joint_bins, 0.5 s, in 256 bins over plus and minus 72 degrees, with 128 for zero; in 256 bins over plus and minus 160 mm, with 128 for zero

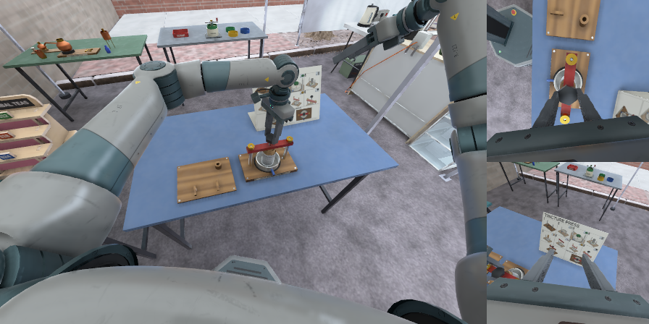R joints 79 34 -40 74 -107 83 -9, 841 -249 425, 55 45 -71, 63 -78 0, 71. L joints 89 11 -89 83 -91 90 -160, 634 -27 189, 0 0 -100, 79 61 0, 44. Torso joints 725. Base. Camera 131 10 662, 60 10 -80, 16 -99 0

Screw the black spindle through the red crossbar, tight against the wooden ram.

128 128 128 128 128 128 128 142 128 128 128 128 128 128 128 120 128 128 128 128
